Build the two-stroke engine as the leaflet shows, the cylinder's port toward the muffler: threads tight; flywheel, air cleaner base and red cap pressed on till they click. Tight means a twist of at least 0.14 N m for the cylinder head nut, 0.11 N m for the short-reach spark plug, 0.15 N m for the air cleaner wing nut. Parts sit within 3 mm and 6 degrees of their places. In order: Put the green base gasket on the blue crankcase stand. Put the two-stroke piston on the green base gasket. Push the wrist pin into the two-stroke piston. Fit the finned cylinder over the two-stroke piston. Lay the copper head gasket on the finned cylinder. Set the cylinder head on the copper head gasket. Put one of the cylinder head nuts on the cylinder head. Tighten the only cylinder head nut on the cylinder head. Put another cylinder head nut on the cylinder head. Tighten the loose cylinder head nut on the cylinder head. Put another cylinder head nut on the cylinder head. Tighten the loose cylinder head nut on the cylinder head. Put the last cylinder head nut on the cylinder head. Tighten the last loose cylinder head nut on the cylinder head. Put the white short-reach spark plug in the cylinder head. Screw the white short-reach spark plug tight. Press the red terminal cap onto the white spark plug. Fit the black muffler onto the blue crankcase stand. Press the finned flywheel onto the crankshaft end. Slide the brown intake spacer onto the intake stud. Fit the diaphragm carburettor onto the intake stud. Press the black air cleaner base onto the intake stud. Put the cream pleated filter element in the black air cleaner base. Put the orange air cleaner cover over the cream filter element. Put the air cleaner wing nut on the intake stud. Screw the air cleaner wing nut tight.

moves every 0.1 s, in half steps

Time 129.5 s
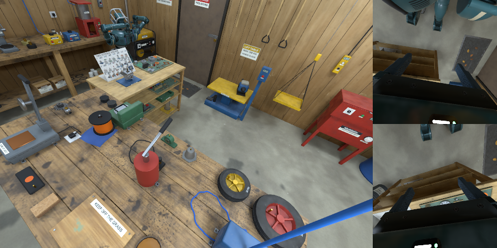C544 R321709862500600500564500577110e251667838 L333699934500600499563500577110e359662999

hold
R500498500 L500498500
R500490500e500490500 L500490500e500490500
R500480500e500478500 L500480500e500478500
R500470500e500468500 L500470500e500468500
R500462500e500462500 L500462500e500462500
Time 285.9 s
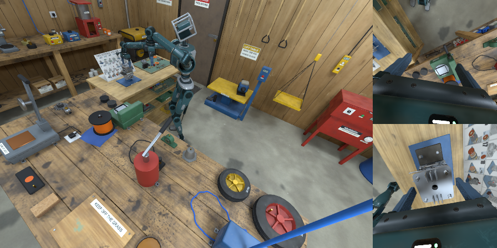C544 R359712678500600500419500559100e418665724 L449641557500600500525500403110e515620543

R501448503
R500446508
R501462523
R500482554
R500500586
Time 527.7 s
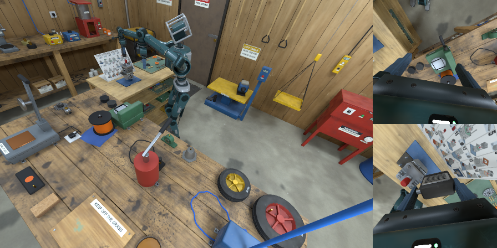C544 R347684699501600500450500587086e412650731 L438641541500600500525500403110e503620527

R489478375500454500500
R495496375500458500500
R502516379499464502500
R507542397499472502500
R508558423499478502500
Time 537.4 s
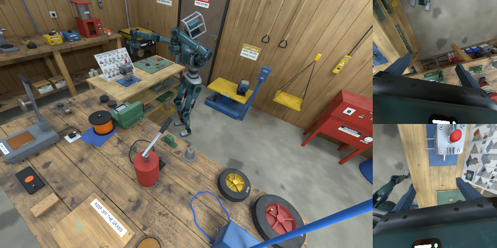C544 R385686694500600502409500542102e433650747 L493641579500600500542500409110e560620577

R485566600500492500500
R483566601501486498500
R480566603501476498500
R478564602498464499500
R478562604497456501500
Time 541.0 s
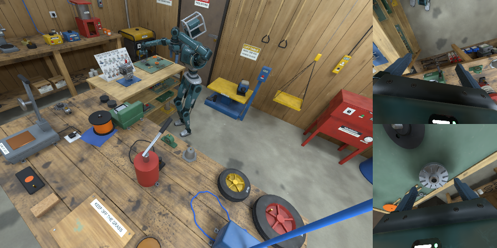C544 R376748821488597523411500454093e454673800 L493641579500600500542500409110e560620577

hold
R500500500
hold
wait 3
R500508500500498500500
R500516500
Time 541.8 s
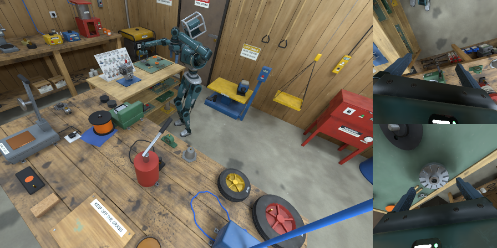C544 R376749821489597523410500456102e454674800 L493641579500600500542500409110e560620577

R500522500
R500526500500500500493
R500530500
R500528500
R500520500
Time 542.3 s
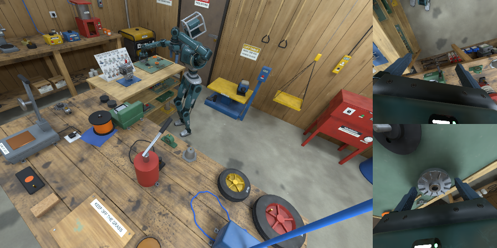C544 R376756821489597523410500456095e452677797 L493641579500600500542500409110e560620577

R500512500
R500506500
hold
hold
R500500500500500500476
hold
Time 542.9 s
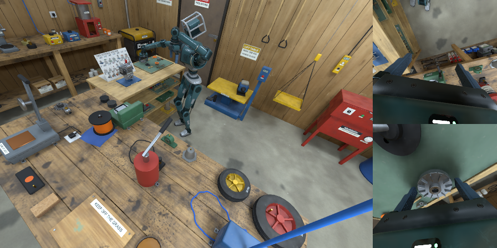C544 R376757822489597523410500456092e452678796 L493641579500600500542500409110e560620577

hold
hold
hold
hold
R500476500
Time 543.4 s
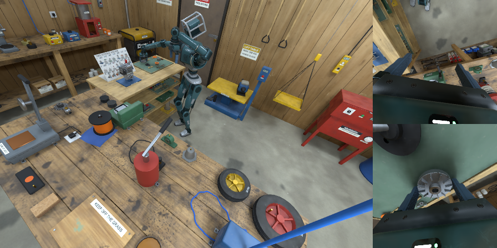C544 R376757821489597523410500456081e452678796 L493641579500600500542500409110e560620577

R500452494
R496436474497498501500e511460524
R492432445494498500500
R490438413480502502500
R487450389469506505500
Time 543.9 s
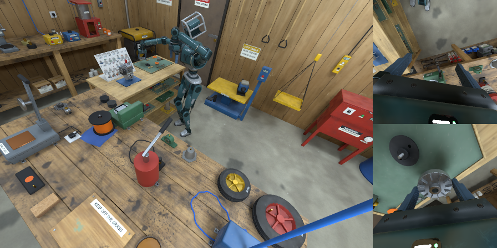C544 R374741807487598514410494457081e454670801 L493641579500600500542500409110e560620577

R488464372456514505500
R490476365448522505500
R496488360442530505500
R500498360436538503500
R505502363432542502500
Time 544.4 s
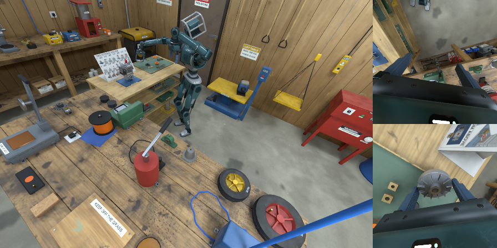C544 R373737771480593469403476490081e455670802 L493641579500600500542500409110e560620577

R509506366433544500500
R510508367432544497500
R512510369431544499500
R514512370431540499500
R517512373435536500500
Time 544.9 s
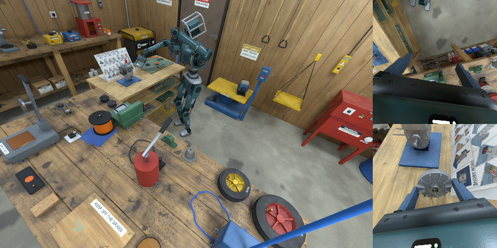C544 R376740735461560430409487539081e460677805 L493641579500600500542500409110e560620577

R514514375440530504500
R511514378448526507500
R504514388460518506500
R495510404472512508500
R484506426483506507500
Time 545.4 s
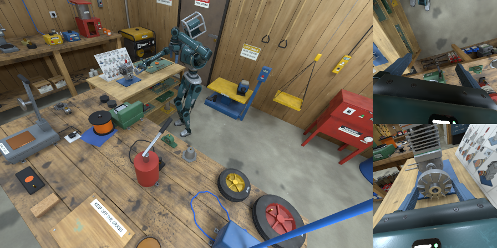C544 R377743705445529421418500557081e462700794 L493641579500600500542500409110e560620577

R480502450492502506500
R487498475
R496500492
hold
hold
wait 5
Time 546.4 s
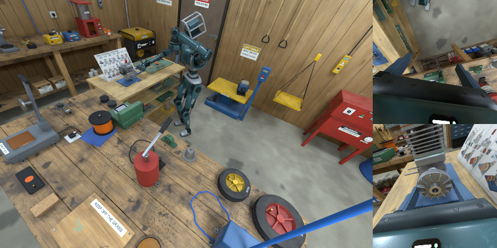C544 R374743701445526421418500557081e461705788 L493641579500600500542500409110e560620577

R499498497499502502500
R497498495
R497498491
R495498490
R495498490500502500500
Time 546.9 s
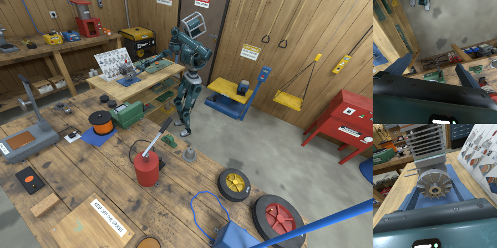C544 R373743699444526422419499558081e460705787 L493641579500600500542500409110e560620577

R495498490
R495498490
R494498492
R495498494
R495498494
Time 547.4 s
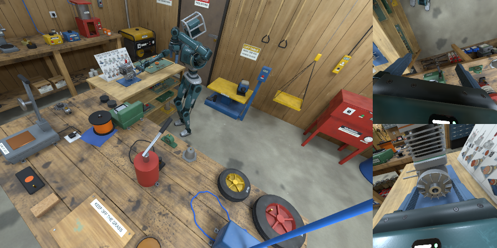C544 R372743697443526422419500559081e459705785 L493641579500600500542500409110e560620577

R495498494
R496498492
R496500492
R496498492
hold
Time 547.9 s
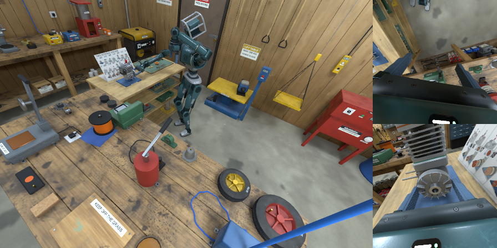C544 R371743695443526422419500559081e457705783 L493641579500600500542500409110e560620577

hold
hold
R495498496
R492498491
R490496486
R490496486
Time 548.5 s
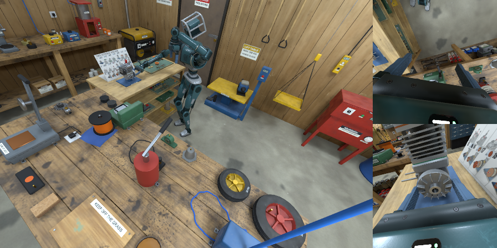C544 R370743693443526422419500559081e456705781 L493641579500600500542500409110e560620577

R491496489
R492496491
R494496492
R494496492
R491496489
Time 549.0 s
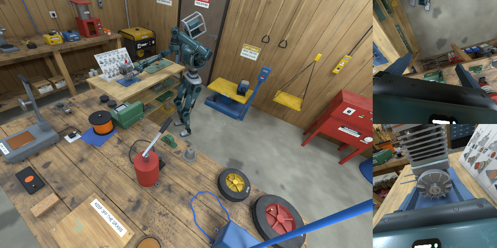C544 R368743691443526422419499559081e455705779 L493641579500600500542500409110e560620577

R488496486
R485496483
R483494480
R483494480
hold
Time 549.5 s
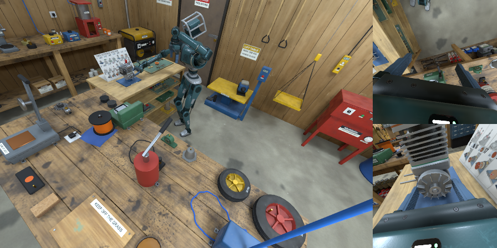C544 R368743691444527422419500558082e454705778 L493641579499600500542500409110e560620577

hold
R489494488
R497494497
R501494503
R504494508
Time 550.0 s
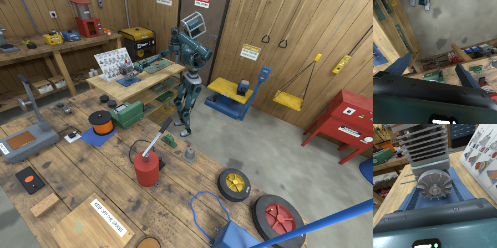C544 R368743691444527422419500558082e454705779 L493641578500600500542500409110e560620577

hold
hold
hold
R503496505497502501517
R501496503
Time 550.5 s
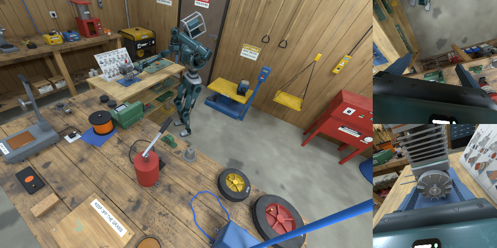C544 R368742691443526422419500559089e455705779 L493641579500600500542500409110e560620577

hold
hold
hold
hold
hold
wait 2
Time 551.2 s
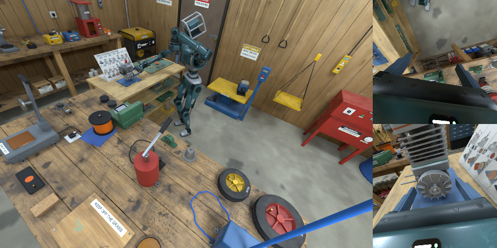C544 R368742691443525422419500559098e455706779 L493641579500600500542500409110e560620577

R516500524
R533500548
R544494575e538484573
R546488588500500500478e546476580
R542480601e552470581
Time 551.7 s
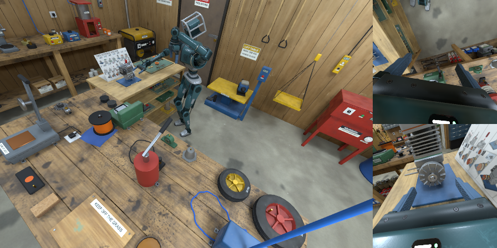C544 R377741706443526422420500559098e463703793 L493641579500600500542500409110e560620577

R537476610501496498500e553460578
R532478617503492490500
R532482619506490481500
R531486621510486474500
R529488620513484471500
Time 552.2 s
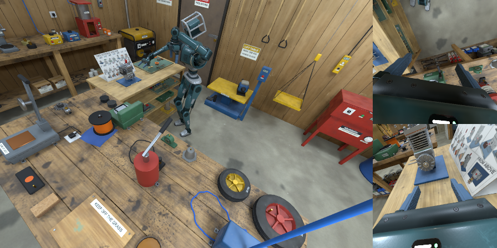C544 R386736737452536420416507554076e473684811 L493641579500600500542500409110e560620577

R528492624518482470500
R532496625520480471500
R531496627525480472500
R533500628529482474500
R533502630533482475500
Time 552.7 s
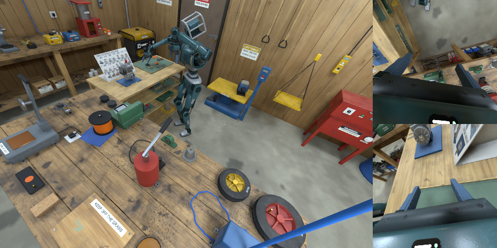C544 R394735770478562424411520542076e473667816 L493641579500600500542500409110e560620577

R534506630534484477500
R536508633538488480500
R536510633541490483500
R538510633544494487500
R540512632545498489500
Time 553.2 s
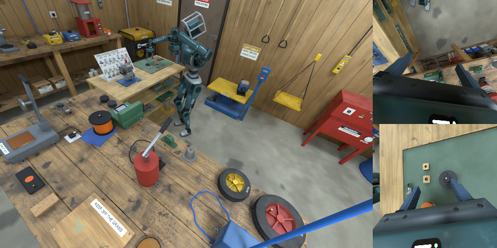C544 R404736804497586449411520540076e474662817 L493641579500600500542500409110e560620577

R545514631544502493500
R548514628542504494500
R551516625541508496500
R555516620539510497500
R565518615534510498500
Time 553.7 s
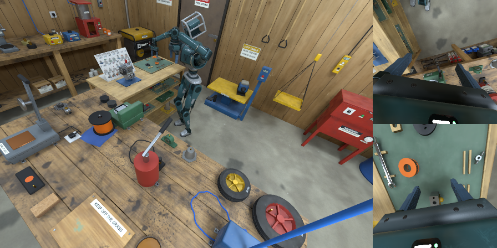C544 R417740838500599485414508550076e476650817 L493641579500600500542500409110e560620577

R569520608527510500500
R572522592519508500500
R569522574511504499500
R555522551504502499500
R539520529
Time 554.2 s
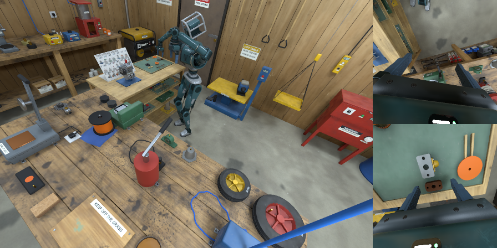C544 R434746860500600500416500555076e479647818 L493641579500600500542500409110e560620577

R521512513
hold
hold
hold
hold
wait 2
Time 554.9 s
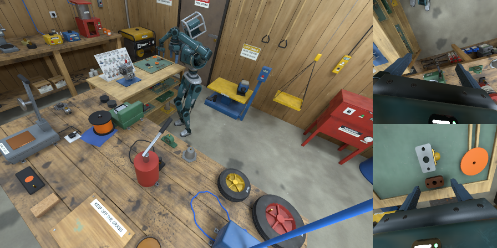C544 R437747862500600500416500555076e479648818 L493641579500600500542500409110e560620577

R507510504502502501500
R512518508
R510528507
R503534505500500500492
R500538500
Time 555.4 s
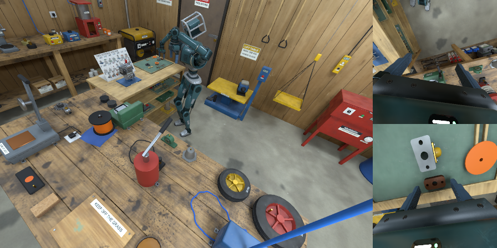C544 R439754863500600500417500556070e478652818 L493641579500600500542500409110e560620577

R500536500
R500524500
R500514500
hold
hold
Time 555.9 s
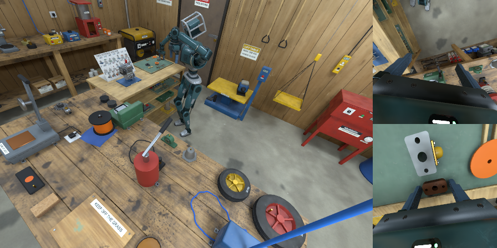C544 R439758863500600500417500556068e478657818 L493641579500600500542500409110e560620577

R500500500500500500477
hold
hold
hold
hold
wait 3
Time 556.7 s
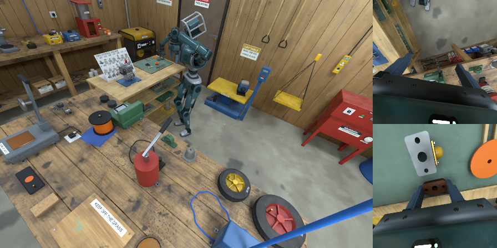C544 R439758863500600500417500556055e478657818 L493641579500600500542500409110e560620577

R500476500
R500450500
R502430501
R503428499
R500440500
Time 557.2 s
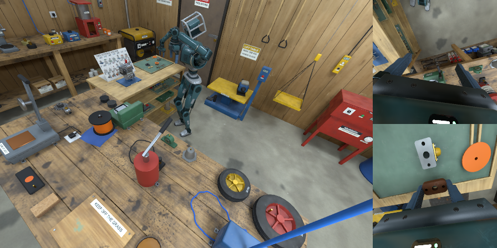C544 R439745863500600501417499556055e480646818 L493641579500600500542500409110e560620577

R497456501
R500478500
R500492500
hold
hold
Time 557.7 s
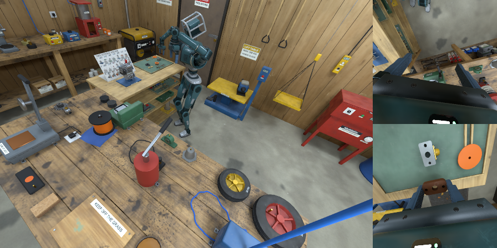C544 R439739863500600500417500556055e481641817 L493641579500600500542500409110e560620577

B501501500
B508505500
B521512500
B534520500
B543525500
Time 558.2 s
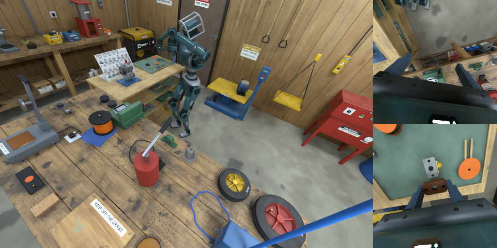C544 R432740854500600500417500556055e475641810 L486641569500600499542500409110e554620569

B545527500
B540524500
B530518500
B516509500
hold
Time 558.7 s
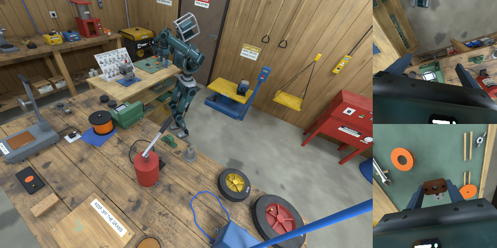C544 R421739838500600501417500556055e463641792 L475642553500600500542500409110e542620552

hold
hold
hold
hold
hold
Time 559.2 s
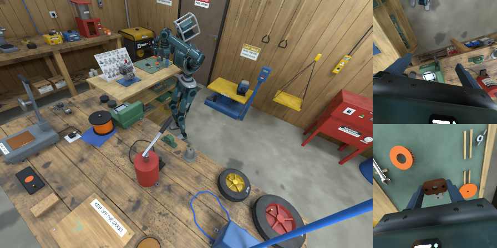C544 R421740839500600500417500556055e463641793 L476641554500600500542500409110e542620552

hold
hold
hold
R499502470500504500500
R499504437500508500500
